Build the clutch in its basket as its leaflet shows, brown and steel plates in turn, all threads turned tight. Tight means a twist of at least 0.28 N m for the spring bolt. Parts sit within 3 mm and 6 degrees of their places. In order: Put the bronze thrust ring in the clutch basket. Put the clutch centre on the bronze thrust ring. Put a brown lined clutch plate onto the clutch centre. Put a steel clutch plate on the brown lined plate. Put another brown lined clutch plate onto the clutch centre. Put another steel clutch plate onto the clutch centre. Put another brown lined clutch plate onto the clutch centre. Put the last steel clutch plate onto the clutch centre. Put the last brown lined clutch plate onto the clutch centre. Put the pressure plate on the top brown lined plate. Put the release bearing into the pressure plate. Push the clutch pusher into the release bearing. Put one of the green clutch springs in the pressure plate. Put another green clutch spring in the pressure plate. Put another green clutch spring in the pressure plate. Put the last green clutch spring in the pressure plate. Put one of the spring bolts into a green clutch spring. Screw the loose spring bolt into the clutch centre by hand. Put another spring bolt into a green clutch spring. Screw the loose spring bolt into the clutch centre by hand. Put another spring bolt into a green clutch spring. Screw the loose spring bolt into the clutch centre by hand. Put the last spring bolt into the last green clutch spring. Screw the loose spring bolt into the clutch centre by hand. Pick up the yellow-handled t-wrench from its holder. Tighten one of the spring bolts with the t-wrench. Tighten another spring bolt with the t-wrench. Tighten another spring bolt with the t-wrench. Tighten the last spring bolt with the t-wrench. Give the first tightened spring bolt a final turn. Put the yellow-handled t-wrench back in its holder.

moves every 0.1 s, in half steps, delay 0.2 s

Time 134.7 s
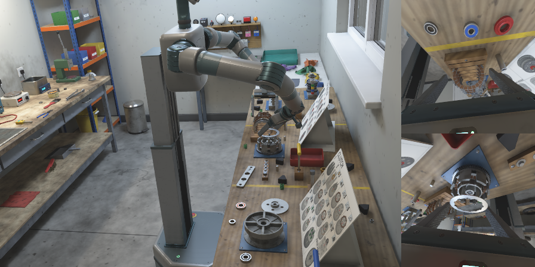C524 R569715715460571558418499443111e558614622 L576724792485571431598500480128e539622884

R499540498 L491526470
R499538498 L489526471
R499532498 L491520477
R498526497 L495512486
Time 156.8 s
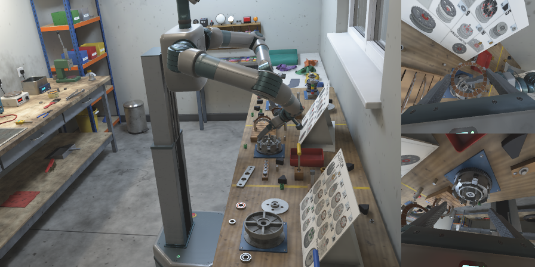C524 R569714713466571562421513441127e551619614 L593701735523579443530439427110e574622854

R506412488513464422500
R515428504498454430500e499438491 L499500498500500497500
R520436518488446439500 L495504494498504487500
R519432526487442451500 L488510487497510472500
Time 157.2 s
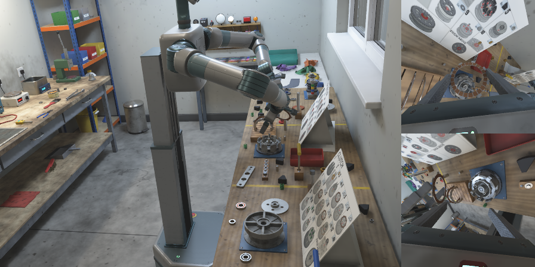C524 R569697708492569572446558439127e537611595 L592701735523579443530439427110e574622854

R510418527491442460500 L475516476498518452500
R499408526499446468500 L466516463499524437500
R494424522504456478500 L461516456502528424500e477604475
R492452516507468485500 L458514456509530420500
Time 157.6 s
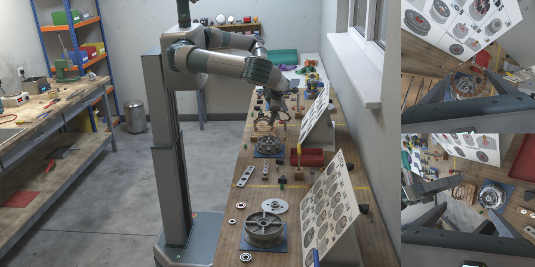C524 R573683712492576564496564423127e542598599 L591703732533574441512435425110e571632853

R494480509505480494500 L460510462519532417500
L463504470529534420500
L460504472542536428500e518542430
L457508467554532439500e542528398
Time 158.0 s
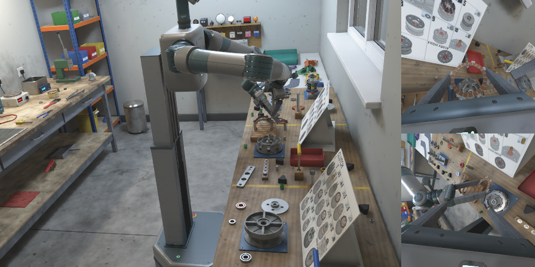C524 R572675715487576564515566426127e543598600 L585706726551559437474442423110e568645848

L452522451563522464500e559528349
L448540434566508489500e558534307
L457546440554500503500e541530328
L468544459536496506500e521522382
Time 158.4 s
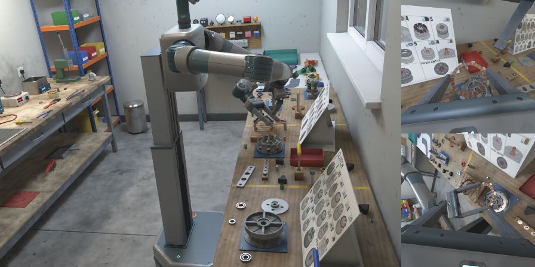C524 R572675715485575564516566427127e543599600 L578707720560556443443481420110e573652833

L483530483516498505500
L492514496505498504500
R497498507
hold
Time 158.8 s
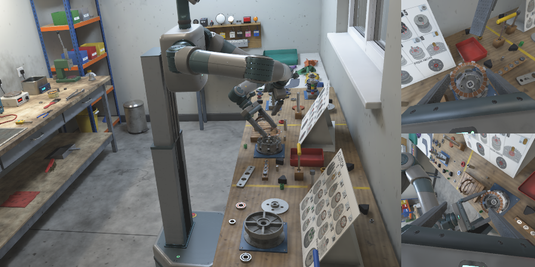C524 R572675714486575565516566427127e543599600 L572715711559570460443501418110e578658809

hold
hold
L498498501
hold
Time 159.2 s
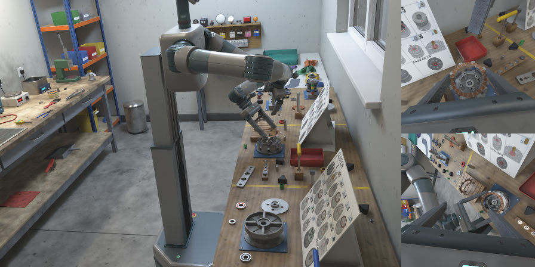C524 R572675715486575564516566427127e543599600 L572716712559570460443500418110e578658809

L498498504
L498500504
hold
hold
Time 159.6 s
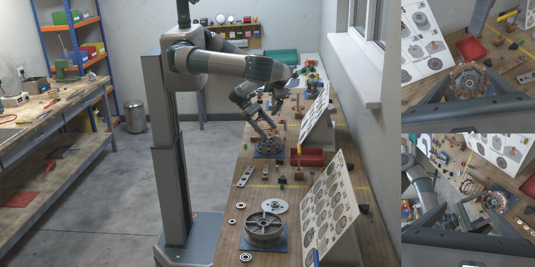C524 R572675715486575565516566427127e543599600 L572716712559570460443500418110e578657809

hold
L495512504
L494524505501500502500
L495534506
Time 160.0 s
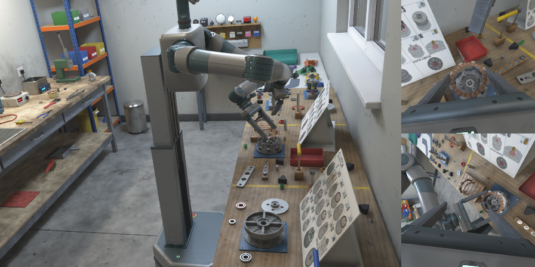C524 R572675715486575565516566427127e543599600 L572716712559570460443500418110e578658809

L496534505
L497532502e494508502
L497526502
L497516500
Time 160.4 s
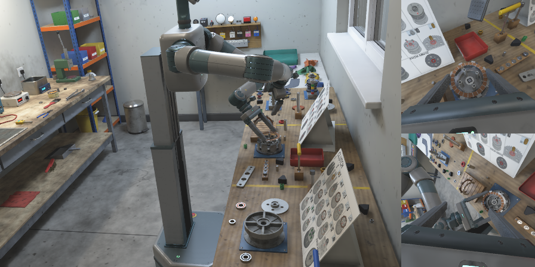C524 R572675715486575565516566427127e543599600 L572722713559571460444501417110e576660810

L498508501500500500518
hold
hold
hold
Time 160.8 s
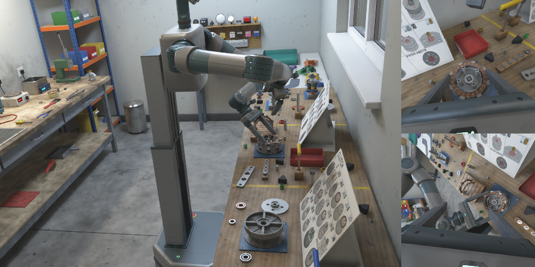C524 R572675715486575565516566427127e543599600 L572725713559571460443501418124e575661810

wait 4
L498482501
L498464501
L497438500497498502500e517476500
L497422507491492509500e520468510
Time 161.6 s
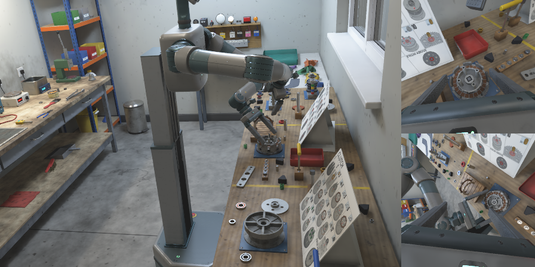C524 R572675715486575565516566427127e543599600 L572722713558571460443500418128e576660810

L501414532479480525500e513458559
L507416564466468542500e498450620
L512428595458460555500e476440672
L516440612456458559500e457426696
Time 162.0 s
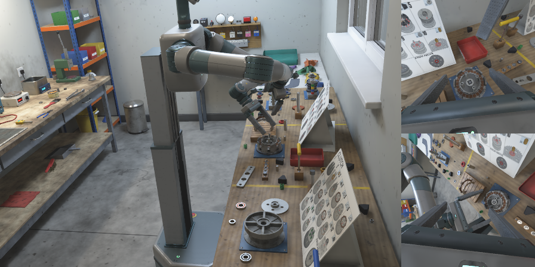C524 R572675714486575565516566427127e543599600 L572711715555573459450489414128e578656813

L518446620459456559500e438412700
R498500504500500497493 L518448620462456560500e423398691
R495510511501494492500 L515448617466454562500e416388677
R494526522503488483500 L515450617467454563500
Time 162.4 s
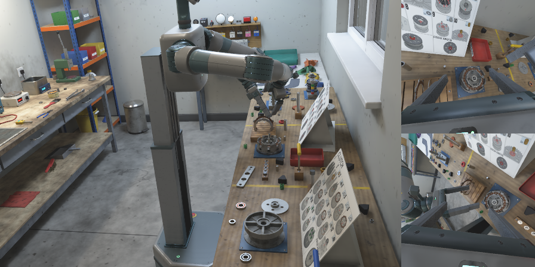C524 R572675715486575565516566427127e543599600 L574700734540578452483455413128e572645844

R493550545507476468500e527530530 L515452617471454565500
R493572562507468455500e536540543 L517456616472454567500
R491586576507462445500 L515466610475454568500
R491590580507460441500 L514478601478454568500
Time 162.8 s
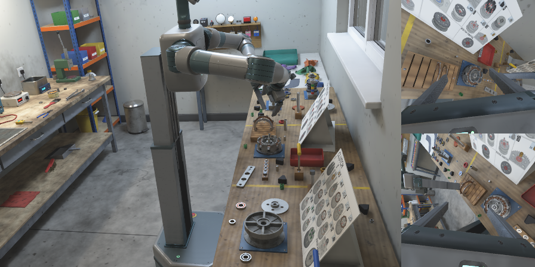C524 R571681720489575565530565430120e545601602 L577692755523580445527441424128e555625873

R491592583507458438500 L512500592480454568500
R489594584506456436500 L509522585481452573500
R489596587503456436500 L504554571485452575500
R490598589502456434500 L501582556488454575500
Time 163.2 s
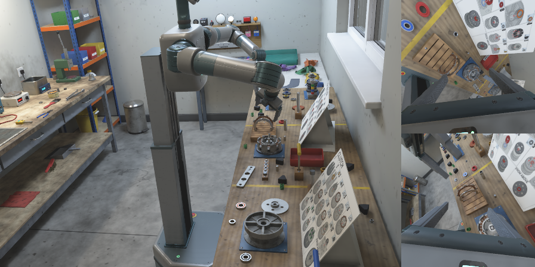C524 R570697734499574567567550445120e552610613 L580689773507578438569451446128e539612886

R491598583500458436500 L497602537492462567500
R494598573500462438500e487622561 L495610521497468557500
R496582552498470450500e486594549 L493594507498478541500
R497562530497480465500e487564534 L493570500500484527500
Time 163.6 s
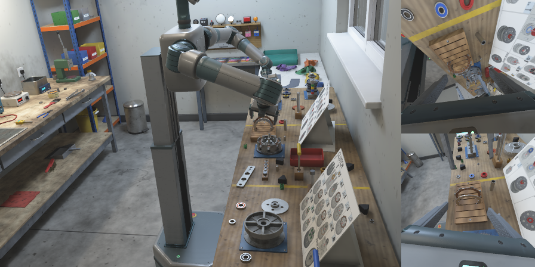C524 R568715750508572569593520468120e555630624 L581704783491573432594484470128e537614887

R498536511499490481500 L494538499
L496516498
R499504498500498497500
hold
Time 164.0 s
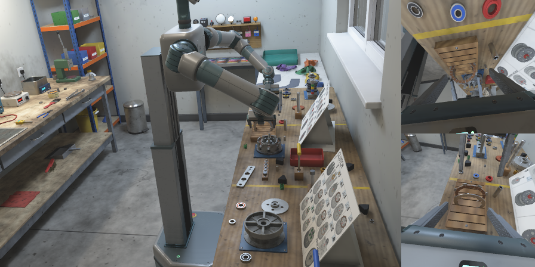C524 R568725756514570570598501480120e552644631 L581716784485570430598500479128e541621883

hold
hold
hold
L498496497
L496496495
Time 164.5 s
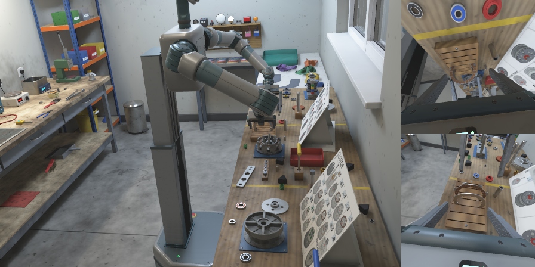C524 R568726756514570570598500480120e552644631 L581716784486571431598500479128e542622883

hold
hold
hold
R498504504500502503500
R500510510501502504500
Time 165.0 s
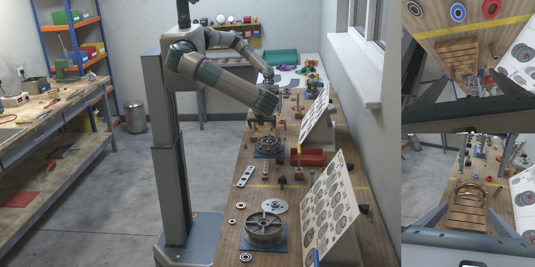C524 R568725755514570570598500480120e552644631 L581716784486571431598500479128e542622883

R504520519501502509500
R506526525502500513500
R506524525502500513500
R504518519503500510500
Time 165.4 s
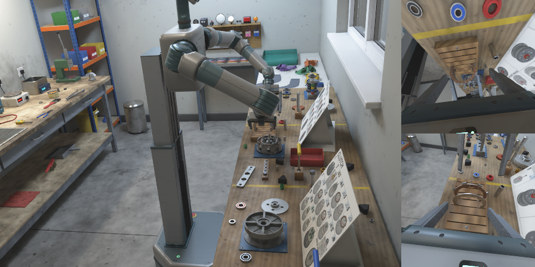C524 R569728758512571570598504479120e553645633 L580716783486571431598499479128e542622883

R500510510
hold
hold
R496498498500500500478
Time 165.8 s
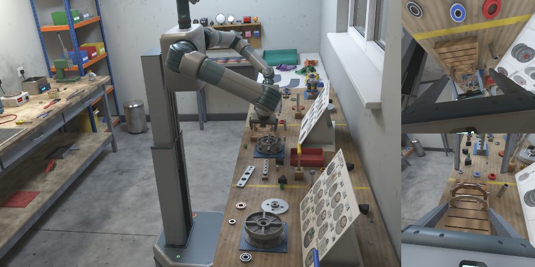C524 R570731761508570571597510479120e556643639 L581716784486571431598500479128e542622883

hold
hold
hold
R496502498 L496498498501500502500
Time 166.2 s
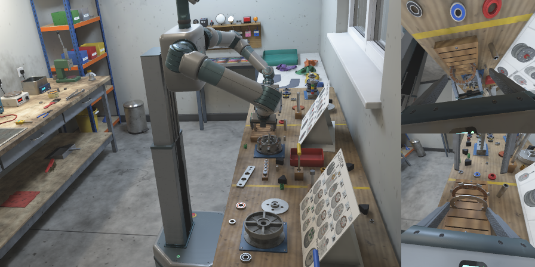C524 R570731761508570571597510479111e556643639 L581716783486571431598499479128e542621883

hold
R496500498
R496492498 L499498498
R496478498
R497458500
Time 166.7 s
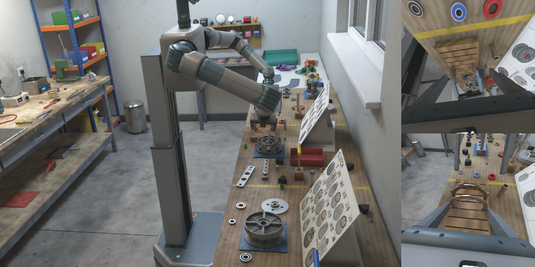C524 R570731761508570571597510479110e556643639 L580716783485571431598500479128e542622882

R499444498e515462494
R497446500e515462497
R496458498e513468498
R497474500500500500500
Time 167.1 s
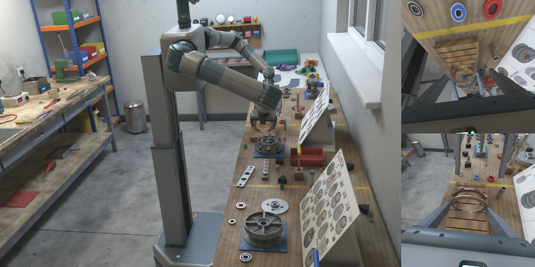C524 R570726761508570571597510479110e557640638 L580716783485571431598500479128e542622882

hold
R497494500
hold
hold
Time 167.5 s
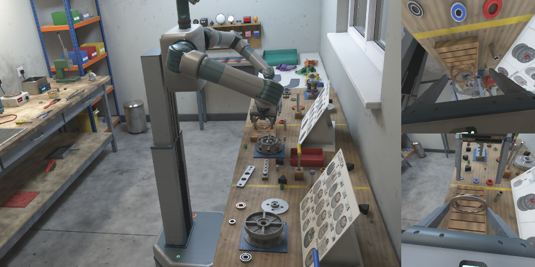C524 R570720761508571570597510479110e559636637 L580716783485571431598500479128e542622882

R496486498501506509500 L489502491
R496470495500514520500 L479508481
R496450488500526537500 L465522469499500498500e510512490
R494438482499536553500 L456532460e514520485
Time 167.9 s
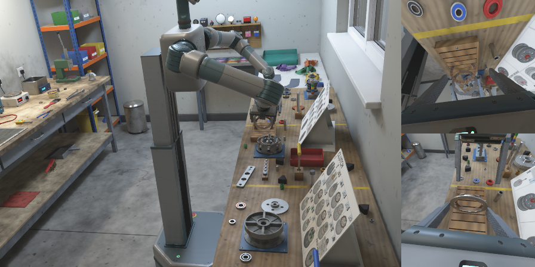C524 R570719761507571570597512478110e559636637 L580716783485571431598500479128e542622882

R495438472497544564500 L464538467e514522485
R493446463496548570500 L475534479e512522486
R494460450493548569500 L489522491
R493470443493548569500
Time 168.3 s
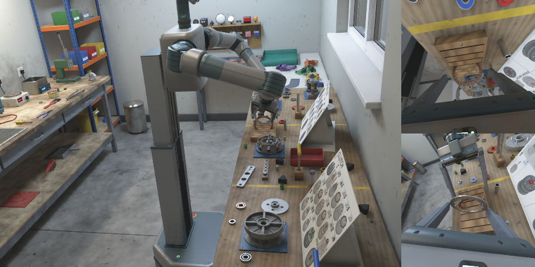C524 R569710758500573568581540457110e561627635 L574722777486571431598500479128e543624881

R495480435490548569500
R496488429488550568500
R495494427485550568500
R493498426484550566500
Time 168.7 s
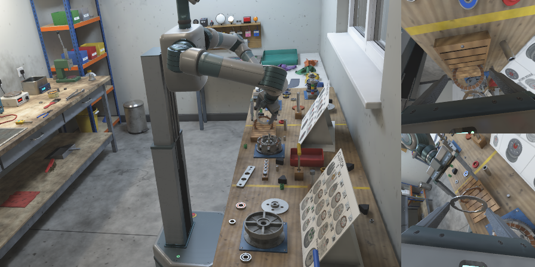C524 R569705748489574566542564436110e560619629 L573724777486571431598500479128e544626880

R495498425482550567500
R497498424481548566500
R497500424478548565500
R496502426475548565500
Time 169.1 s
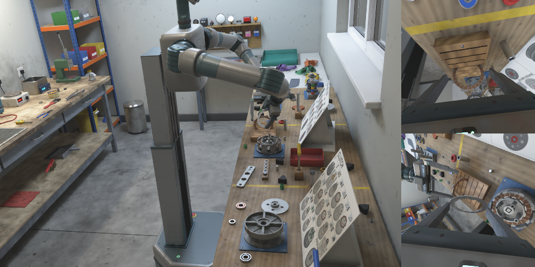C524 R569705735479574564493564423110e556618621 L573724777486571431598500479128e544626880

R496508429472548564500e495488489
R495518435472548564500e500490497
R496532446470548561500e507500510
R496546456471544558500
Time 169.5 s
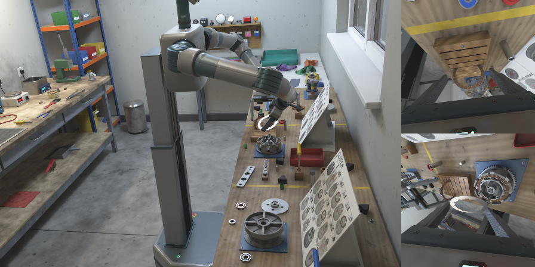C524 R569706722468573560449540424110e554617616 L573724777486571431598500479128e544626880

R495546472474534546500
R496540484482524533500
R495526494488514518500
hold
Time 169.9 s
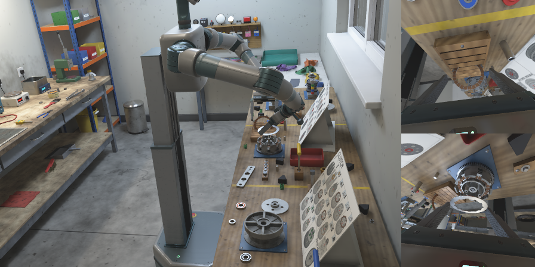C524 R569713715459570558423507437110e555618618 L573724777486571431598500479128e544626880

hold
hold
hold
hold
hold
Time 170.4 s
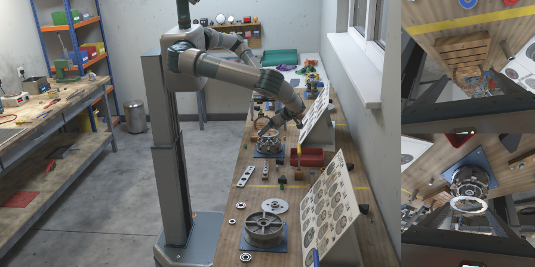C524 R569716715457570557420500440110e556620620 L573724777486571431598500479128e544626880

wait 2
R499508498 L495504494
R500518497502502499500 L495510486
R502530496 L492520479
R502534496502504499500 L492526471500498500500
R499534496 L490526473
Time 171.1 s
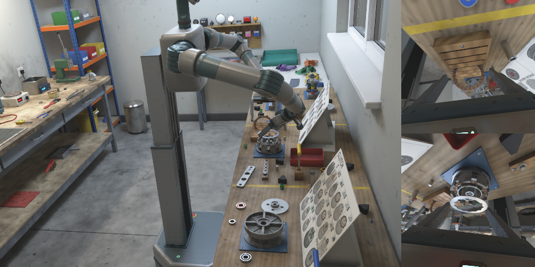C524 R569718715458570557420500440110e555621620 L573725775486570431598500479128e545627880

R498530497 L491522477
R498524497 L493512487
R497520500
R499512498
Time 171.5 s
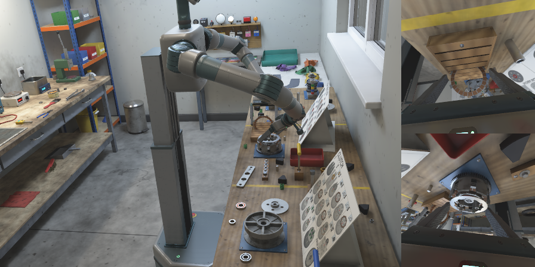C524 R569724714459570558419501442110e555625621 L572730771486570430598500480128e547630877

hold
R497500500
R497498500500500500517 L499498498501500502471
hold
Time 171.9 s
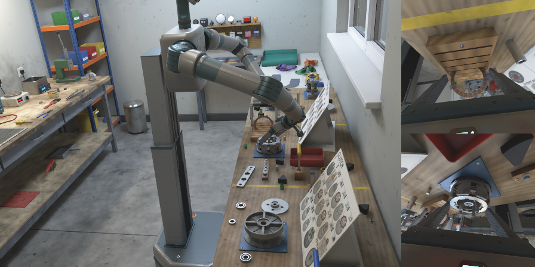C524 R570726714459570558419501442110e554628622 L572730771486570430598500480128e547631876

hold
hold
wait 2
L496496498
L497486500
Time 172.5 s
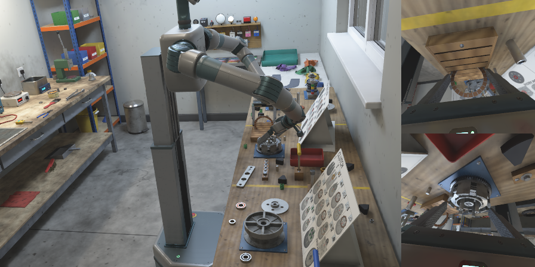C524 R569726714459570558419501442127e554628622 L572730771486571431598501480110e548631876

L497474500
L497458500
L496446498
L498446497
